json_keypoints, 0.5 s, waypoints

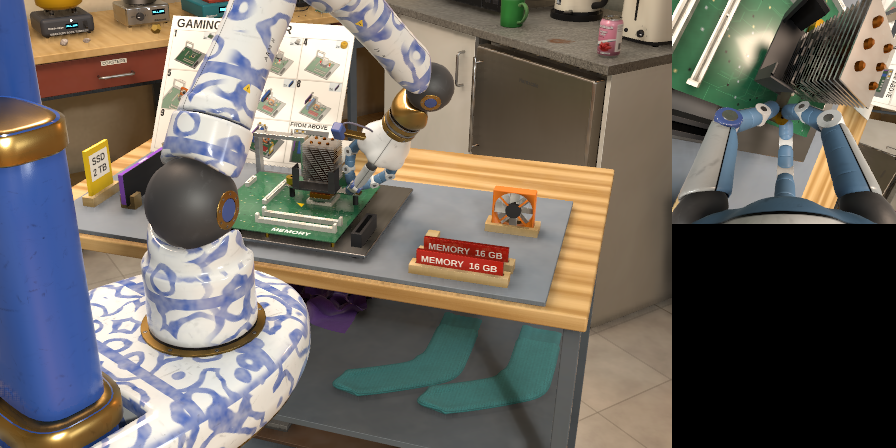R 512 132 74, 1 61 -79, 90 34 28, 10, tips 0 -15 146, 7 2 143, -13 10 146. Base. Camera -520 -761 638, 67 61 -43, 67 -74 -2
{"arm": {"points": [511.2, 58.1, 168.9, 499.0, 126.7, 70.1, 525.7, 136.9, 78.4], "thumb": [0.0, -15.2, 146.0], "index": [6.6, 2.1, 143.5], "middle": [-12.8, 10.5, 146.0]}, "base": [0.0, 0.0, 0.000]}

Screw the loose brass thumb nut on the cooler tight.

{"arm": {"points": [512.4, 56.7, 169.3, 495.1, 124.3, 69.8, 530.0, 137.6, 80.3], "thumb": [0.0, -20.3, 146.5], "index": [11.8, 5.3, 144.1], "middle": [-17.5, 12.5, 146.5]}, "base": [0.1, 0.0, 0.000]}
